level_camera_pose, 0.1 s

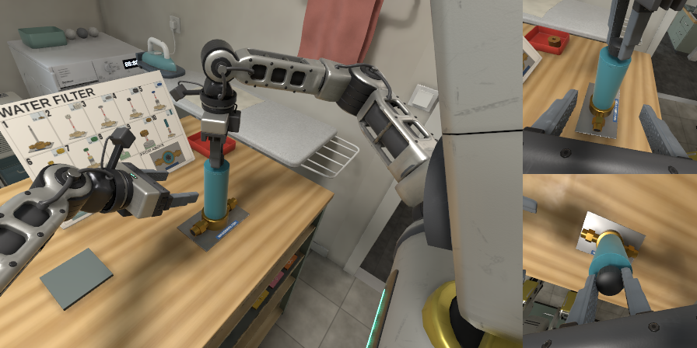R -54 366 499, 0 100 0, 3 0 100, 31. L -123 382 408, 53 50 69, 80 0 -61, 80. Base. Camera 584, 8 63 78, 99 -13 0
R487592375500600500503500600031 L469595352553550569580500439080 B500500500

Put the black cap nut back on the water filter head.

R487592375500600500534500594021
